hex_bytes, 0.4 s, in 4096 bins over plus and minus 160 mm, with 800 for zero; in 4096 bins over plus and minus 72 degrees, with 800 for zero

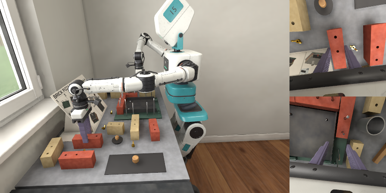R -53 411 1186, 0 100 0, -2 0 100, 59. L -302 467 644, 0 100 0, 2 0 -100, 44. Base. Camera 521, -1 37 93, 100 3 0

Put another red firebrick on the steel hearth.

8008008008008008008A3884892558800800800BC4800800800
